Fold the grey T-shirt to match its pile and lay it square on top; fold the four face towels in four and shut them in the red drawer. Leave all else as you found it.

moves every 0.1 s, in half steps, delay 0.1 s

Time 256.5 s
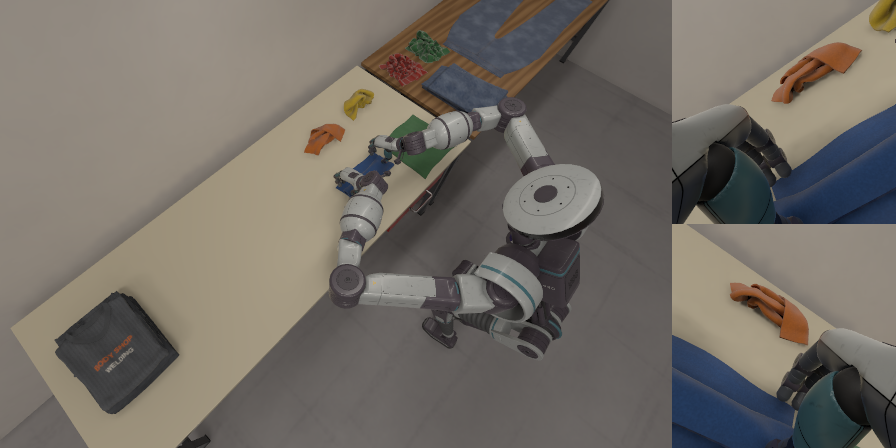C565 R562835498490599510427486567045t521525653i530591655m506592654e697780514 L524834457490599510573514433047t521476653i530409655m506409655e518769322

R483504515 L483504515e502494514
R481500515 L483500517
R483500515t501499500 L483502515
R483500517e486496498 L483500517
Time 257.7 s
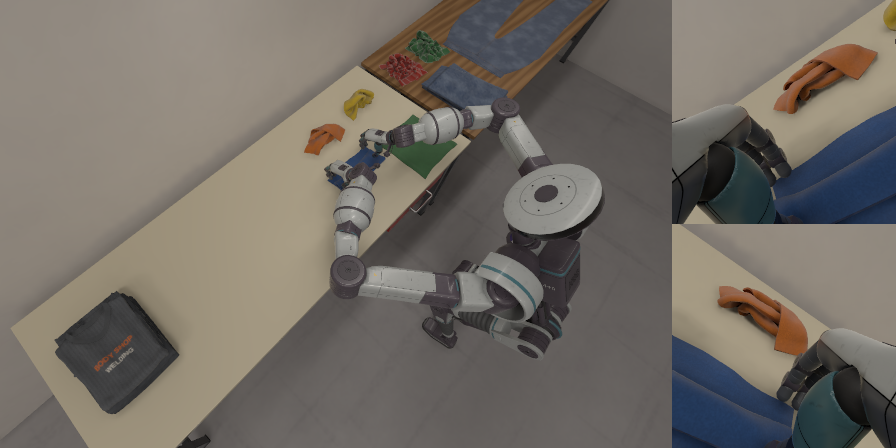C565 R552836508490599510427486567046t522524653i530591655m506592654e690780513 L514834467490599510573513433046t521475654i530409655m506409655e519768330

R483494515e490498498 L484494513
R486490514e490496498 L486490514
R488484512e490494498 L486486512
R495468507e496484501 L491468507
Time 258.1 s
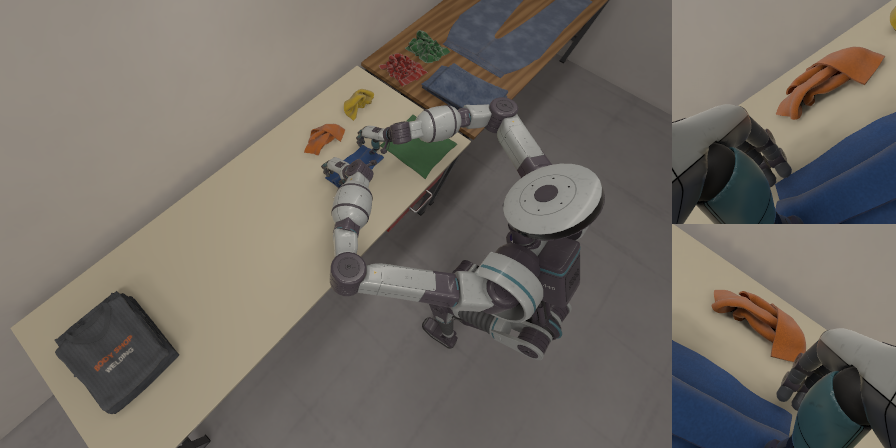C565 R549834511490599510427486567046t522525653i530591655m506592654e687779513 L511833469490599510573514433045t522475653i530409655m506409655e519768332

R502450500e504474503 L498450498
R513442494496494497500e513470504 L507442485496506497500
R522442489493488493500e519468505 L514442478493512495500
R531454485493486491500e525472506 L519454471491514492500t500501500
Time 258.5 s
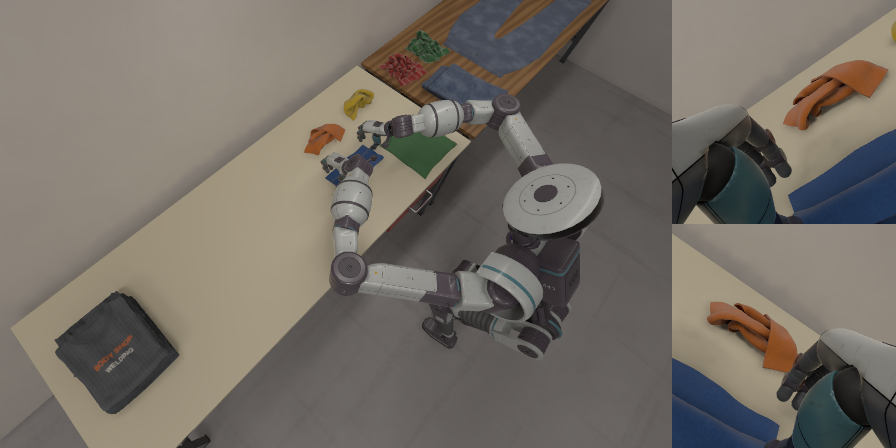C565 R550825511491599508425488566046t522525653i530591655m506592654e688775513 L511823468491599509571512431045t522475653i530409655m506409655e519763331

R538462478493486491500e530476505 L522464467491514492500
R543470475493488493500e534482504 L527470462491512492500
R545476471493488493500e534484504 L531476461493512493500
R548484469493490493500 L534484457493510493500
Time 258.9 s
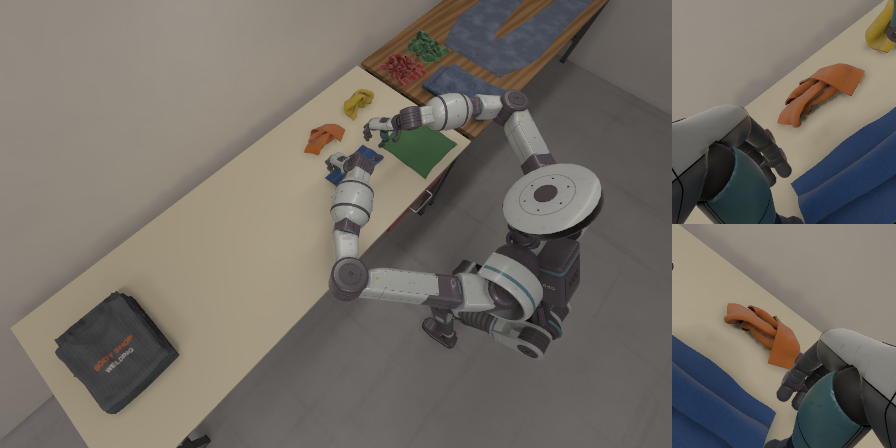C565 R558817506496600503419495559046t522525653i530591655m506592654e694770514 L516816461497600503564505424046t521475653i530409655m506409655e519758325

R544488469495490493500 L533490461493510493500
R530494481497494495500 L520492475
hold
hold
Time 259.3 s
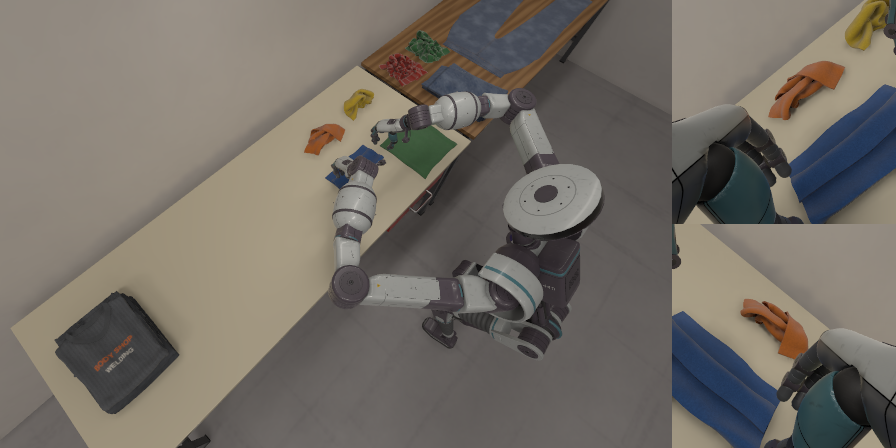C565 R565815501499600501416499554046t522525653i530591655m506592654e700768515 L522814454500600501560501420046t521476653i530409655m506409655e518757319

hold
hold
hold
L502498498
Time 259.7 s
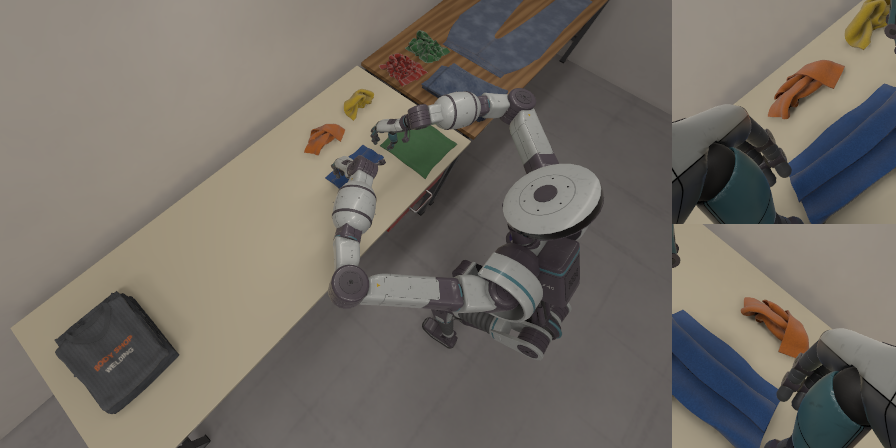C565 R565815501500600500416500554046t522525653i530591655m506592654e700768515 L522814454500600500560500420046t521476653i530409655m506409655e518757319

hold
hold
hold
R492504501502504502500t500501500i500499500 L496504510504496503500t500498500i500502500m500502500
R484510501505506505500t500504499i500496499m500499499 L495510517505494505500t500497500i500503500m500501500
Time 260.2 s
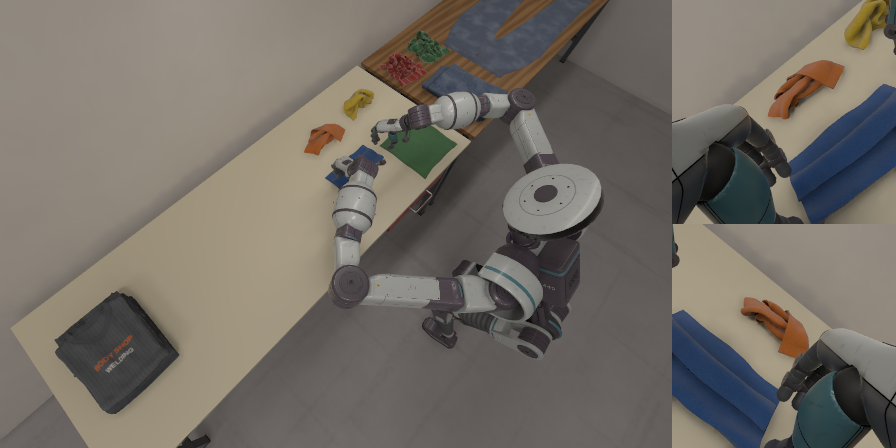C565 R565815501500600500416500554046t522525653i530591655m506592654e700768515 L522814454500600500560500420046t521476653i530409655m506409655e519757318

R482516501505508507500t500501500i500498500m500499500 L494518521507492507500t500499500i500501500m500501500e500504514
R484520501507510507500t500504500i500496500m500495500 L495520519507492507500t500497500i500504500m500504500
R486520500507510509500i500496500 L495520517507490507500t500496500i500504500m500505500
R486524498507508509500t500504500i500495500m500495500 L496524513507490507500i500505500m500505500
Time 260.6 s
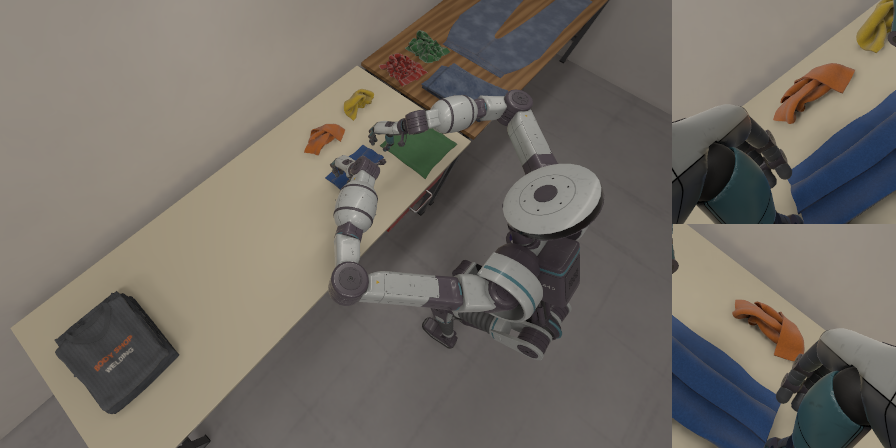C565 R562819502495600504420493560039t522528653i530587655m506588654e698770515 L520817459495600505565507424040t522473653i530413655m506412655e518758321

R488526500507508507500t499504500i500496500m500495500 L496528512507492507500t500496500i500504500m500504500
R490528500507508507500t500501500i500499500m500499500e492512499 L496528512509492508500t500497500i500504500m500504500
R494530501507510507500t500505499i500497499m500499500e496512499 L496530510509492508500t500497500i500503500m500504500
R496532499505510507500t500501500i500497500m500498500 L499530506507492505500t500496500i500503500m500504500
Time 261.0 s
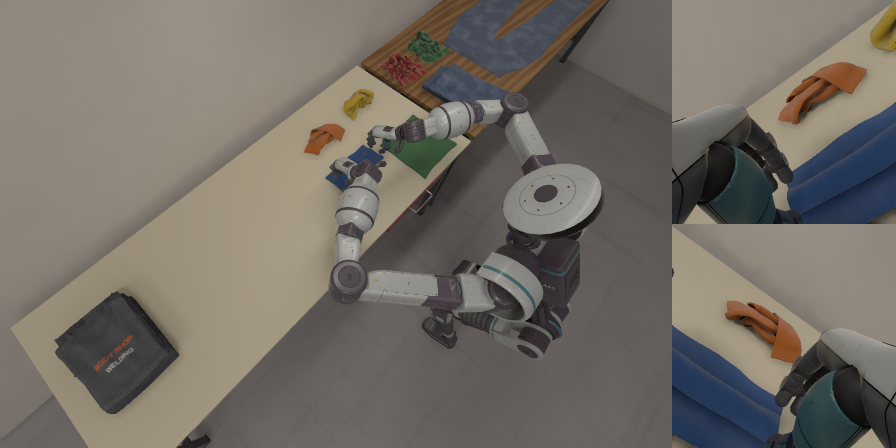C565 R559824502490599509424486564031t522532653i530583654m506584654e696773514 L519823461490599510569514429030t522468653i530418655m506418655e518762324

R498534500505508507500t500503500i500496500m500495500 L502534502505492505500
R498536500505504505500t500503500 L502536500505494505500t499500500m500501500e501516508
R500540500504502503500i500499500m500499500 L502540500t500497499i500504499m500502499
R500538498t500499500m500499500 L500538500t499500500i500501500m500499500
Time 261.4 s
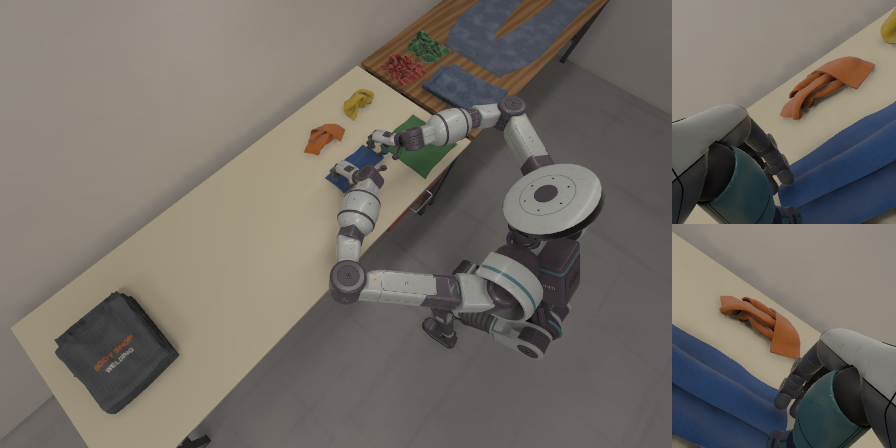C565 R558831502486598513428481567023t522536653i530579654m506580654e696778514 L519829462486598513572519433025t522466653i530421655m506421655e518766325

R500526498t500499500 L500528500i500501500m500501500
R500512500t500504499i500497499m500498499 Lt500496500i500502500m500501500
Rt500500501i500500501m500499500 Lt501491498i500506498m500504499
Rt499500500i500500501 Lt501489498i500507498m500504499
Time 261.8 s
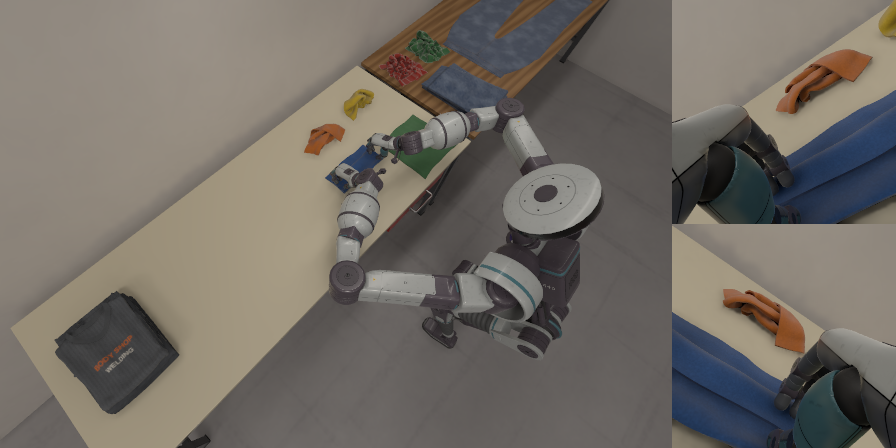C565 R558835502486598513428481567020t522537652i530578654m506579654e696781514 L519834462486598513572519433020t521463653i530423654m506422654e518769325

Rt500504499i500497499m500498500 Lt500495499i500504499
Rt500501500i500500499m500501500 Lt499506502i500493502m500496501
Ri500501500 Li500492502
Rt500498501
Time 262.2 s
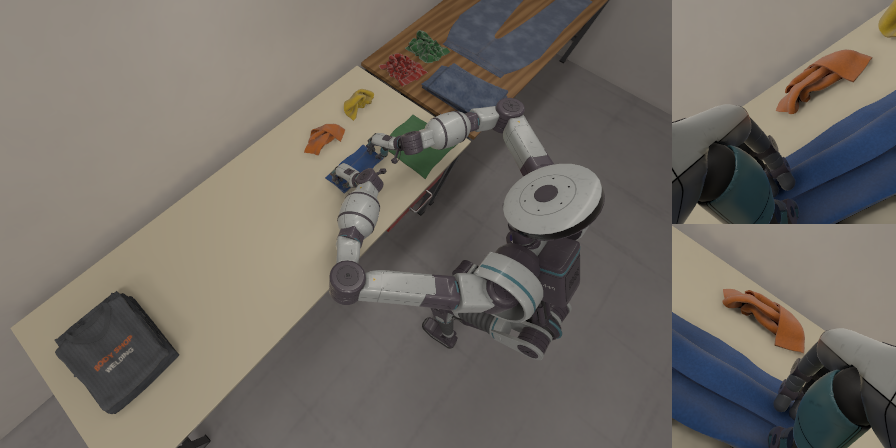C565 R558835502486598513428481567019t522538653i530577654m506579654e696781514 L519834462486598513572519433015t521459653i530424654m506423654e518769325

R500504500 L500506500
R500510500 L500512500
R500516500 L500516500
R498516500 L500514500
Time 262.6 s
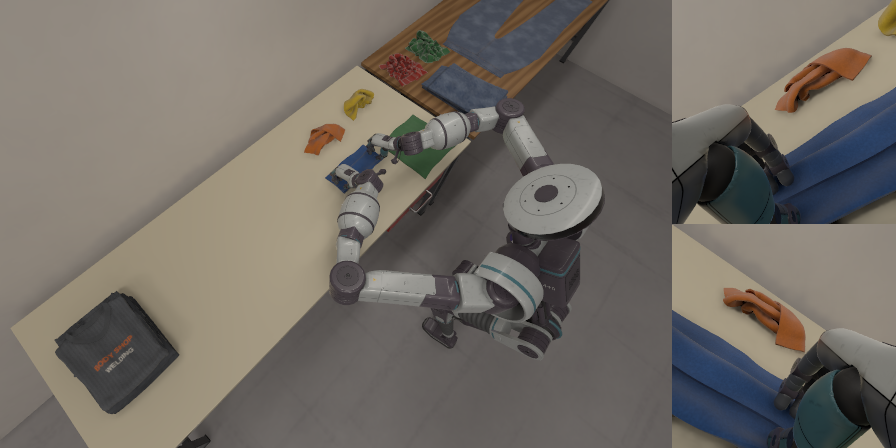C565 R559836502486598513428481567022t522537653i530579655m506580654e696781514 L519835462486598513572519433022t521463653i530421655m506421654e518769325

L500510500
hold
Rt500499500 Lt501501500
Rt500498500
Rt500496500i500502500m500501500 L498506500t501503500i500499500m500499500
